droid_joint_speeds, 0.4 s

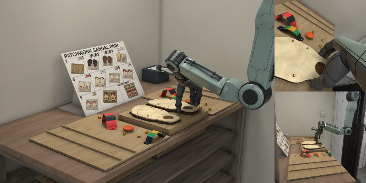R joints 33 0 110 -39 -109 89, 331 -313 54, 5 -5 -100, -69 -72 0, 81, tips 18 5 149, 31 106 150, 8 105 149, -13 52 68. Torso joints 738. Base. Camera 491 1506 673, 3 -96 -29, -100 -3 1

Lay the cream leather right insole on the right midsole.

[0.00, 0.00, 0.00, 0.00, 0.00, 0.00, 0.19, 0.001, -0.019, 0.000, 0.001, 0.019, 0.000, 0.000, 0.020, 0.000, 0.000, -0.002, 0.007, 0.000, 0.000, 0.000, 0.000]
